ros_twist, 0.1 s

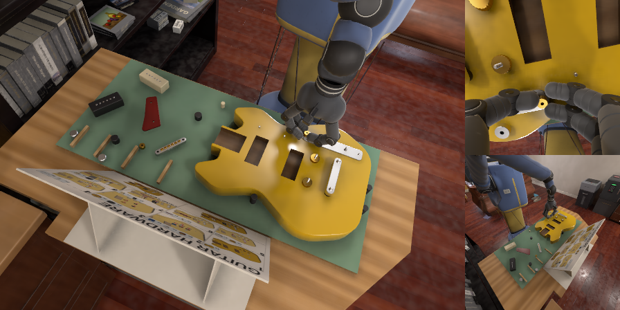R 629 176 62, 0 0 -100, -6 -100 0, 6, tips 0 -16 159, 15 12 160, -15 14 161. Base. Camera 1154 244 716, -47 -24 -85, -56 82 8

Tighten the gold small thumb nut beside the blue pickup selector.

twist: {linear: {x: 0.000, y: -0.004, z: -0.003}, angular: {x: 0.00, y: 0.00, z: -0.07}}
gripper: {position: 0.006}
thumb: {thumb_x: 0.000, thumb_y: 0.000, thumb_z: 0.000}
index: {index_x: 0.000, index_y: -0.013, index_z: 0.000}
middle: {middle_x: 0.000, middle_y: 0.000, middle_z: 0.000}
cmd_vel: {linear: {x: 0.000, y: 0.000}, angular: {z: 0.00}}
